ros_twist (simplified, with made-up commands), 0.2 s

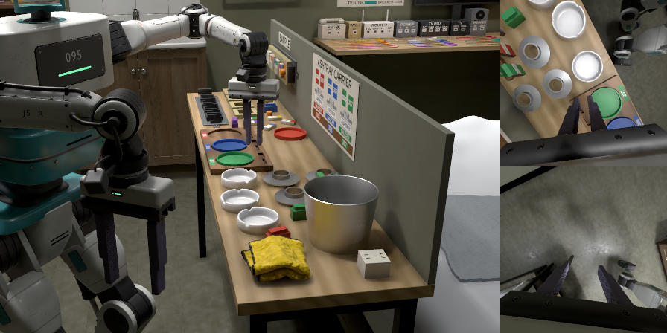R 549 -347 128, 0 0 -100, -100 -9 0, 70. L 385 397 99, 0 -1 -100, -97 -25 0, 19. Base. Camera 1042 -943 606, -42 83 -36, 90 45 0

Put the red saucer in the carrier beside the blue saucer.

right_twist: {linear: {x: 0.000, y: 0.000, z: 0.000}, angular: {x: 0.00, y: 0.00, z: 0.00}}
right_gripper: {position: 0.070}
left_twist: {linear: {x: -0.050, y: 0.231, z: -0.017}, angular: {x: 0.03, y: 0.02, z: 0.62}}
left_gripper: {position: 0.019}
cmd_vel: {linear: {x: 0.000, y: 0.000}, angular: {z: 0.00}}
